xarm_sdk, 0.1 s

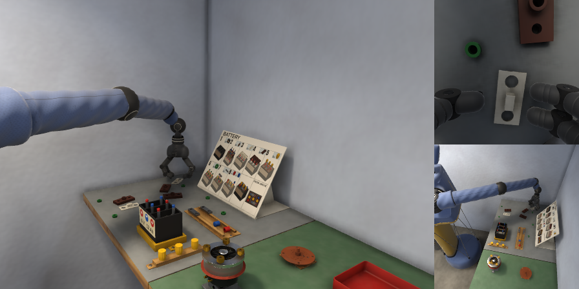R 1023 78 24, -2 0 -100, -47 88 1, 48, tips 0 -36 158, 15 35 160, -15 34 160. Base. Camera -54 -1042 558, 76 61 -23, 63 -78 1
arm.set_servo_cartesian([1023.0, 78.0, 24.3, 179.3, -0.9, -152.2])
arm.set_gripper_position(268)
arm.move_thumb(0.0, -36.1, 158.3)
arm.move_index(15.2, 34.6, 159.7)
arm.move_middle(-15.2, 34.1, 160.0)
base.move(0.0, 0.0, 0.0)

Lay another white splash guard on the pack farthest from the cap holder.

arm.set_servo_cartesian([1035.1, 90.4, 23.2, 180.1, -0.3, -154.7])
arm.set_gripper_position(266)
arm.move_thumb(0.0, -36.8, 158.3)
arm.move_index(15.2, 33.9, 159.6)
arm.move_middle(-15.2, 34.2, 159.9)
